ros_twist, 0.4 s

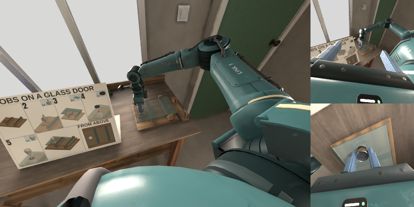R 514 -161 76, 1 -1 -100, 94 -35 1, 31. L 245 267 444, 54 -82 -18, -84 -54 -9, 110. Base. Head -28 44. Camera 102 -39 507, 64 -34 -69, -47 -88 0

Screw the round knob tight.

right_twist: {linear: {x: 0.000, y: 0.000, z: 0.000}, angular: {x: 0.00, y: -0.01, z: -0.05}}
right_gripper: {position: 0.020}
left_twist: {linear: {x: 0.000, y: 0.000, z: 0.000}, angular: {x: 0.00, y: 0.00, z: 0.00}}
left_gripper: {position: 0.110}
cmd_vel: {linear: {x: 0.000, y: 0.000}, angular: {z: 0.000}}
head: {pan: 0.00, tilt: 0.00}
